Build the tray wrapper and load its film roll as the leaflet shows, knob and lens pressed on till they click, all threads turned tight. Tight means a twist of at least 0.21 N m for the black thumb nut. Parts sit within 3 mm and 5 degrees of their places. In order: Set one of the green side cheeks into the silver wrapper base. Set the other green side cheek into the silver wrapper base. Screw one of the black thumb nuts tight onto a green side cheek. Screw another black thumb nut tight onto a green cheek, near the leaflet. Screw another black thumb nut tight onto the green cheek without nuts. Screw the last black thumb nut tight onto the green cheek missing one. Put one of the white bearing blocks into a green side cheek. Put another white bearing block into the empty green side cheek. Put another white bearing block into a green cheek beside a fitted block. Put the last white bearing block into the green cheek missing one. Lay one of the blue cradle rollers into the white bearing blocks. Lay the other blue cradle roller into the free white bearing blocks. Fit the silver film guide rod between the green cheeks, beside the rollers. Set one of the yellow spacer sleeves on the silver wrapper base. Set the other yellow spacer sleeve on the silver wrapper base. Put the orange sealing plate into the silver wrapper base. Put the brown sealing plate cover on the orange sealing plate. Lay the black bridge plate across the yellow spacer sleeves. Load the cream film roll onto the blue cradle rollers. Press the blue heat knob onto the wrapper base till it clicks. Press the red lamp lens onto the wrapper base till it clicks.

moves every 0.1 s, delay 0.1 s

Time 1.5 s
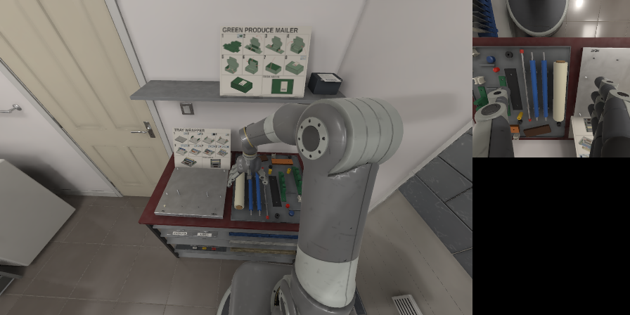C544 R516661375500600500400500510152t500408676i530590678m500590678r470590678e540535297

hold
B500500502
B500500508
B500500517
B500500525
B500500533
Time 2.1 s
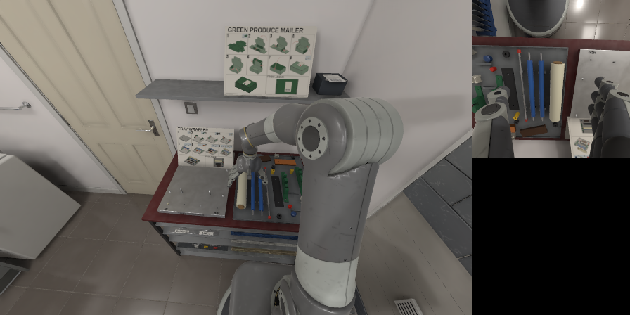C544 R516661375500600500400500510152t500408676i530590678m500590678r470590678e540535297

R499500500 B500500540
B500500547
B500500553
B500500559
B500500565
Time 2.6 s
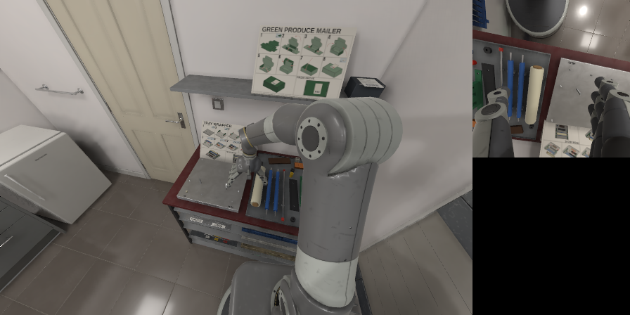C544 R515661375500600500400500510152t500408676i530590678m500590678r470590678e541535298

R499500499 B500500569
B500500573
B500500576
B500500579
B500500580
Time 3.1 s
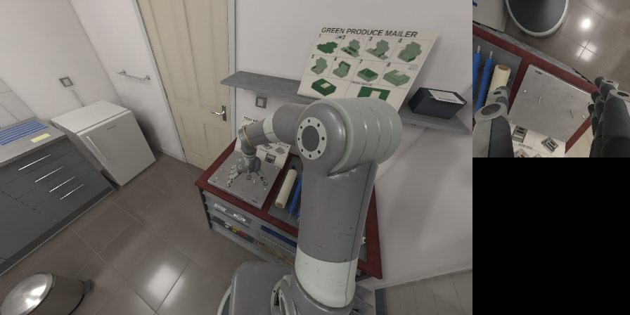C544 R515661374500600500400500510152t500408676i530590678m500590678r470590678e541535298

B500500581
B500500581
B500500579
B500500577
B500500575
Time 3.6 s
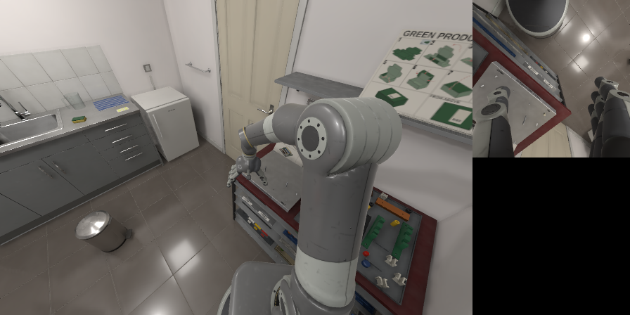C544 R515661374500600500400500510152t500408676i530590678m500590678r470590678e541535298

B500500572
B500500568
B500500563
B500500557
B500500551
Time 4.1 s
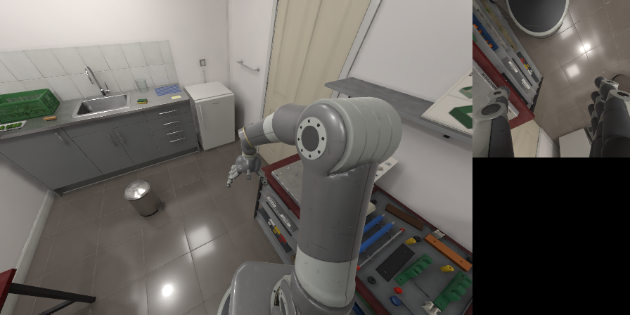C544 R515661374500600500400500510152t500408676i530590678m500590678r470590678e541535298

R501499500 B500500544
B500500537
R501500500 B500500529
B500500522
R501500500 B500500514
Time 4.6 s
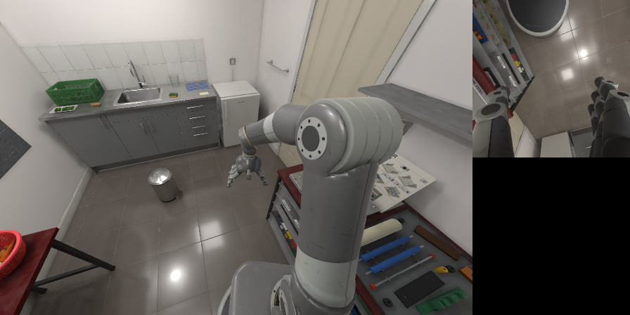C544 R515661374500600500400500510152t500408676i530590678m500590678r470590678e540535297

R502500501
B506500500
R501500500 B518500499
B532500500
B544500500
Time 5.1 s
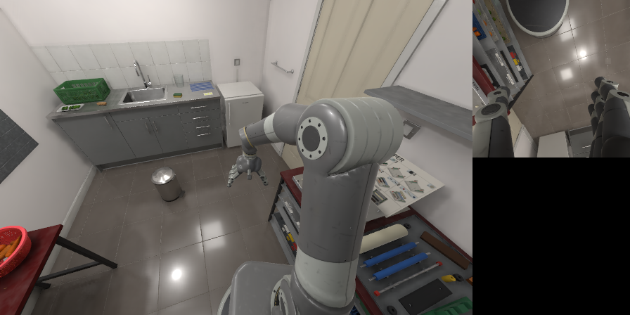C544 R516661375500600500400500510152t500408676i530590678m500590678r470590678e540535297

B552500500
B557500500
B559500500
B558500499
B554500499
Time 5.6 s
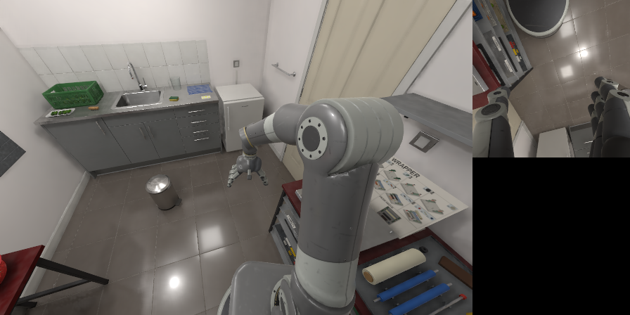C544 R516661374500600500400500510152t500408676i530590678m500590678r470590678e539535294

B546500500
B535500500
B521500500
B508500500
B501500496
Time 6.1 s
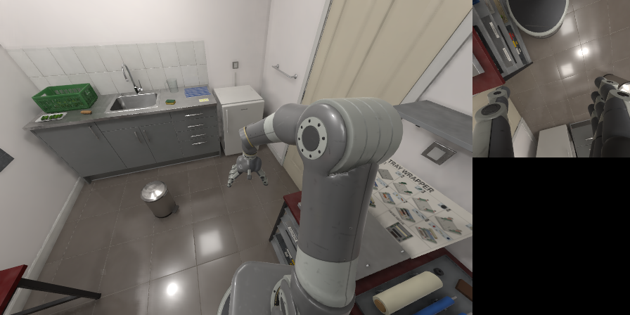C544 R516661374500600499400500510152t500408676i530590678m500590678r470590678e540535296

B499500488
B500500479
B500500471
R501500500 B500500464
B500500456
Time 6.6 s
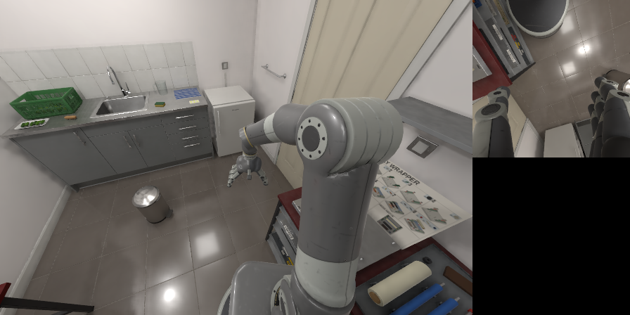C544 R516661374500600500400500510152t500408676i530590678m500590678r470590678e539535297

R501500500 B500500449
B500500444
B500500438
B500500433
R501500500 B500500429
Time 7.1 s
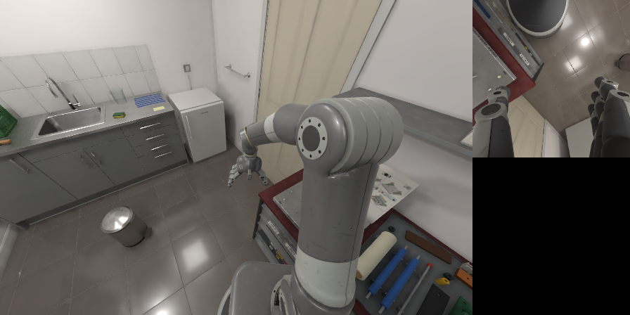C544 R516661375500600500400500510152t500408676i530590678m500590678r470590678e538535297

B500500425
B500500422
B500500421
B500500420
B500500419
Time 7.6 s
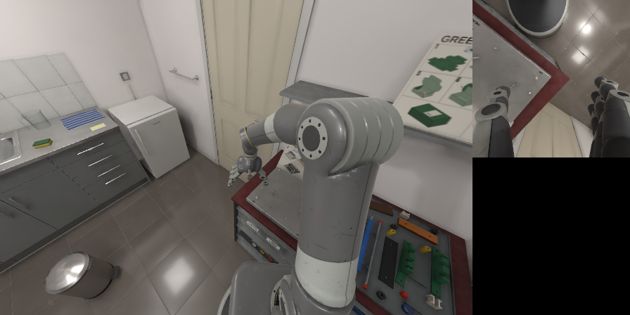C544 R516661375500600500400500510152t500408676i530590678m500590678r470590678e538535297

B500500420
B500500423
B500500425
B500500429
B500500433
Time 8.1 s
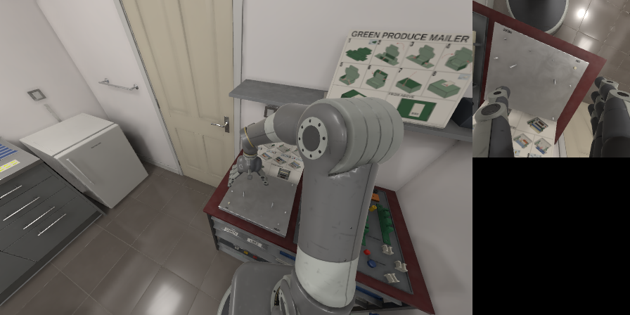C544 R516661375500600500400500510152t500408676i530590678m500590678r470590678e538535297

B500500437
B500500443
B500500450
B500500457
R499499500 B500500464
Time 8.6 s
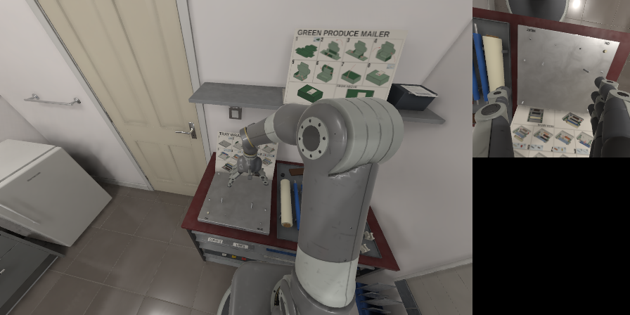C544 R516661375500600500400500510152t500408676i530590678m500590678r470590678e539535297

B500500471
R499500500 B500500479
B500500487
R499500499
hold
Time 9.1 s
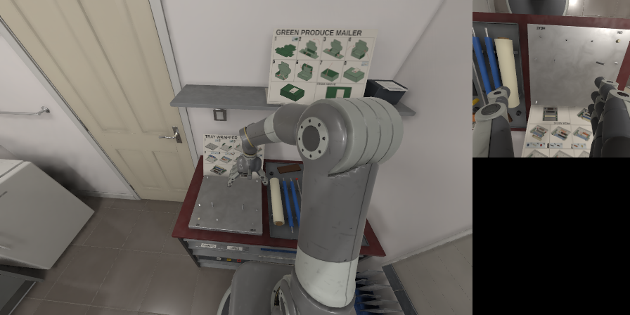C544 R516661375500600500400500510152t500408676i530590678m500590678r470590678e540535297

hold
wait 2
Ri500503499r500503499
Ri500513494r500513494
Ri500520490r500520490
Ri500527483r500527483
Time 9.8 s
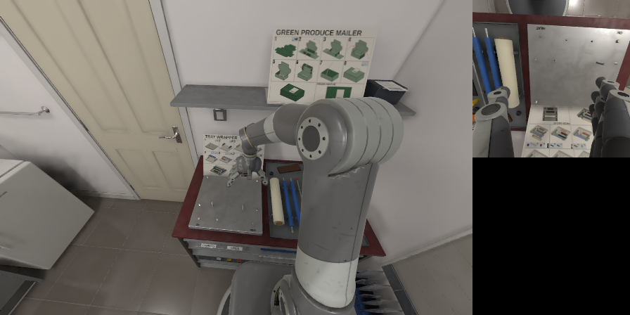C544 R516661374500600500400500510152t500408676i530594677m500590678r470594677e540535297

Ri500521485r500521485
Ri500514489r500514489
Ri500507494r500507494
hold
Rt500501500m500499500
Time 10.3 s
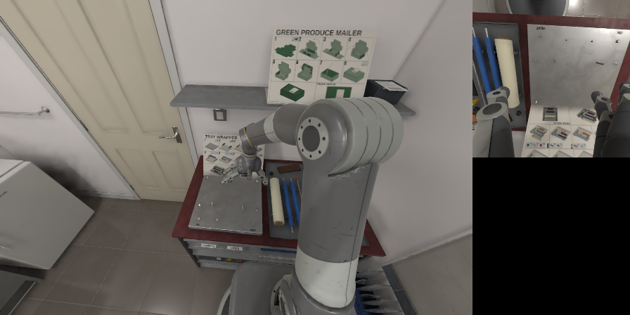C544 R516661374500600500400500510152t500407676i530623658m500590678r470623658e540535297

R505497500500502500500t500505500m500495500
R513492501500504500500
R525490502500507500500t500504500m500496500
R536491503500510500500t500504500m500496500
R544494504500512500500t500503501i500499501m500494502r500499501
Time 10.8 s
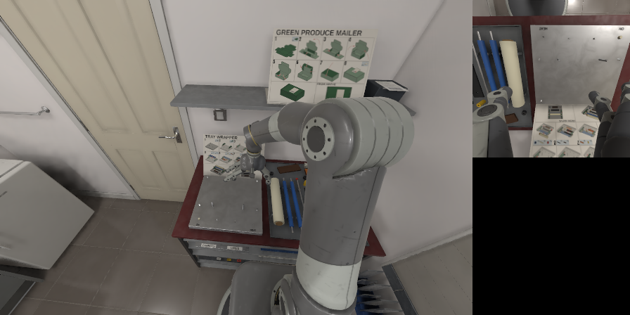C544 R522658375500600500401500516149t500412676i530624657m500585678r470624657e541534295

R550496504500514500500t500514504i500495505m500477505r500495505
R553498504500516500500t500503501i500500501m500494501r500500501
R554499505500517500500t500513503i500495504m500481502r500495504
R553499505500517500500t500495498i500502498m500511497r500502498
R553500505500518500500t500494497i500504496m500513496r500504496
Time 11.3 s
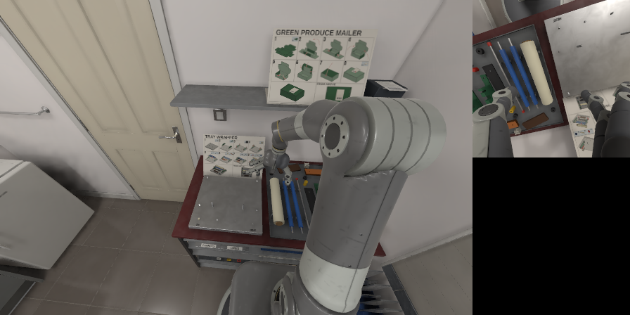C544 R549656377500600500410499543124t500421679i530621660m500569682r470621660e548534294

R553500504500518499500i500503497m500515496r500503497
R553500504500518499500t500497498i500505496m500507498r500505496
R552500504500519500500
R552500505500519500500i500505496r500505496
R552500504500518499500i500504496r500504496
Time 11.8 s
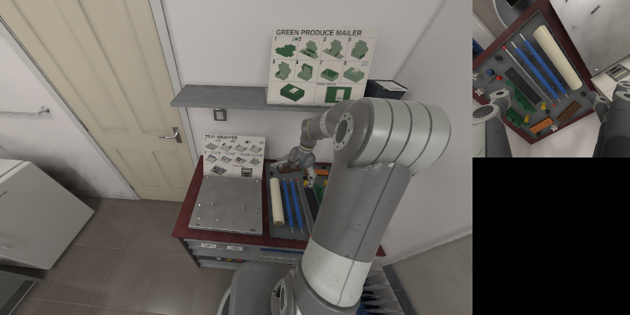C544 R579656380499600500430499572142t500417676i530621660m500582678r470621660e555536299

R551500504500518499500
R551503504500518500500
R552507505500518500500i500501499r500501499
R551513505500518499500
R548520504500518499500
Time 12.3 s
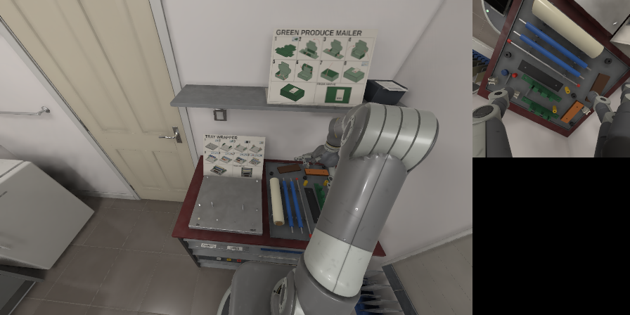C544 R608658383499600500460500592143t500416676i530625657m500582678r470625657e565543307

R543528503501517499500
R538535503501517499500
R531542502501517499500
R522547503501515500500
R514547502500514499500
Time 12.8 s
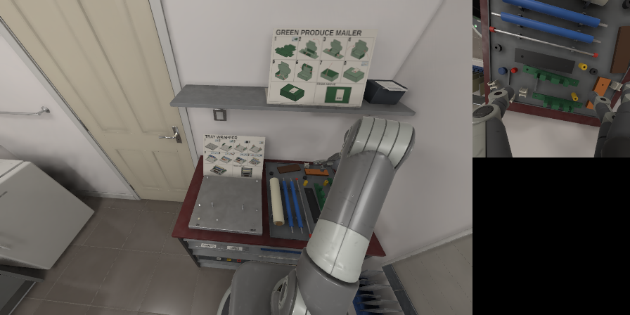C544 R630675385499600499494500600143t500416676i530625657m500582678r470625657e577556318

R507543500500512499500
R502535501501508499500
R500526500501505499500
R499515500501503500500
R499506500
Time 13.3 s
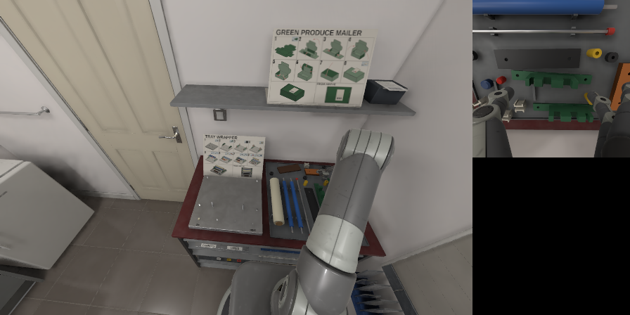C544 R635696385500600499514501599143t500416676i530625657m500582678r470625657e582568326

hold
hold
R498507502500499499500
R497514503
R498517502
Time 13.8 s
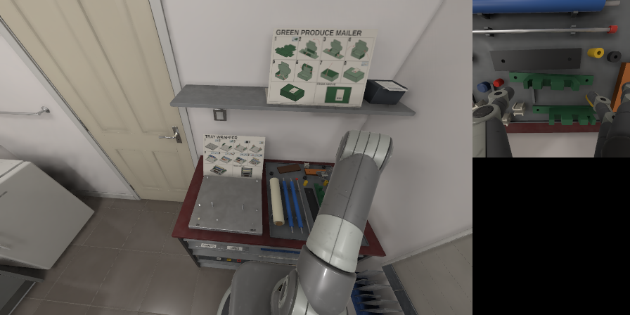C544 R635699385500600500514500599143t500416676i530625657m500582678r470625657e582569327

R500517501
R500516500
R500514500
R500510500
R500506499
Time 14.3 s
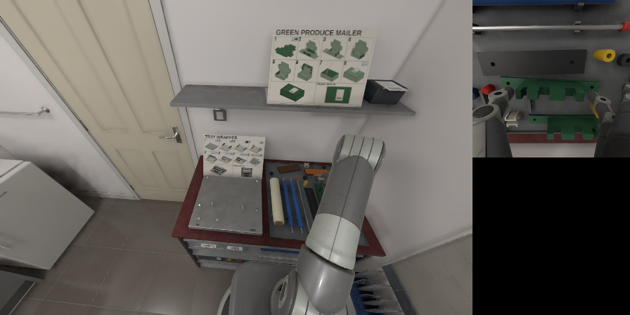C544 R634708386500600500514500599143t500416676i530625657m500582678r470625657e584574330

R500503499
hold
hold
Rt500509500m500492500
Rt500506501i500499501m500496501r500499501
Rt500510502i500495504m500484503r500495504
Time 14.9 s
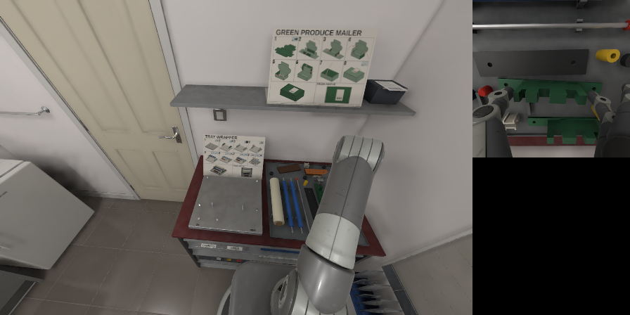C544 R634709386500600500514500599139t500418676i530625657m500580678r470625657e584575330

Rt500496500i500500501m500496500r500500501
Ri500501499m500503499r500501499
Rt500507501i500499501m500490501r500499501
R500500500t500521503i500494505m500470502r500494505
Rt500529502i500492506m500458499r500492506
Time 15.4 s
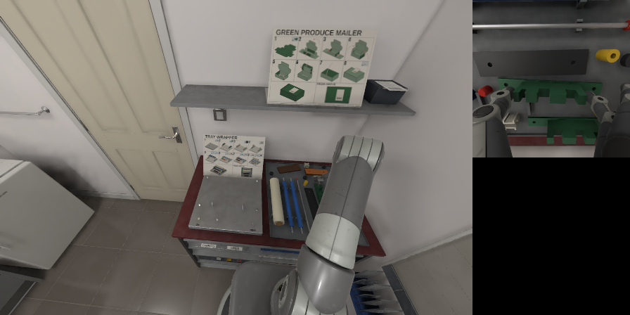C544 R634709386500600500514500599131t500420677i530623658m500574679r470623658e584575330

Ri500492506m500459499r500492506
Rt500528502i500492506m500458499r500492506
Rt500527502i500492505r500492505
Ri500492505r500492505
Ri500492505r500492505
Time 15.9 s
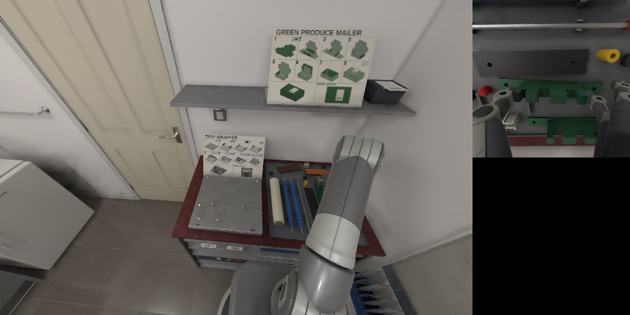C544 R634709386500600500514500599125t500423677i530611667m500572679r470611667e584575330

Ri500492505r500492505
Ri500492504r500492504
R500495500i500491504r500491504e496497500
R500485500e494492498
R497474500e492484494
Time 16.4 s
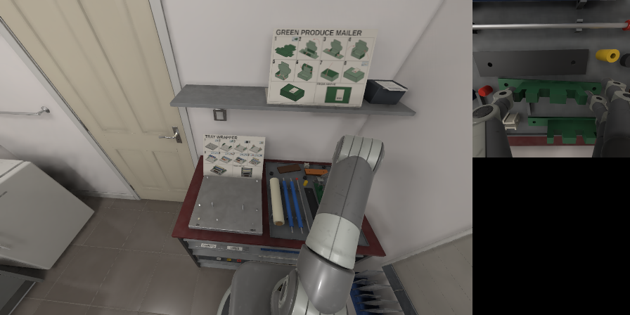C544 R634709386500600500514500599125t500423677i530599674m500572679r470599674e584575330

R493465500e489478490
R485461501e483475489
R474461502500499500500
R463466502
R456474502
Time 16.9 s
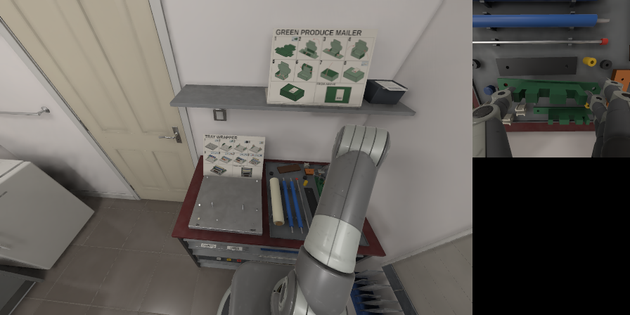C544 R628690386501600501513499599125t500423676i530595675m500572679r470595675e576562325

R452482503
R450488504
R449493504
R449497503
R449499503
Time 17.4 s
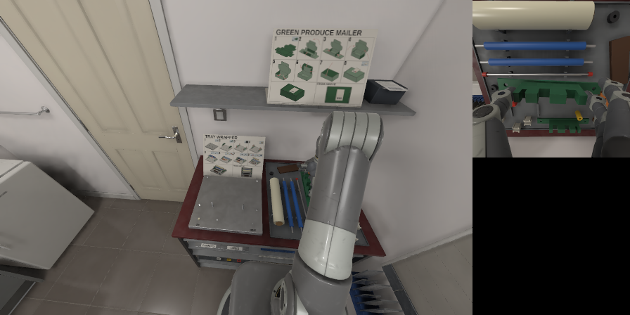C544 R601681388501600500513499599125t500423676i530595675m500572679r470595675e561552320

R449499503499499501500
R448499504
R448500503
R448500503
R449499503500499500500
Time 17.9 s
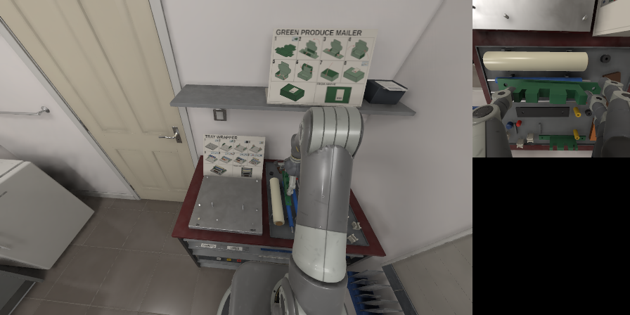C544 R572681389500600500512500599125t500423676i530595675m500572679r470595675e547548318

R449499503
R449499503
R449500503
R449500503
R448500503500499501500
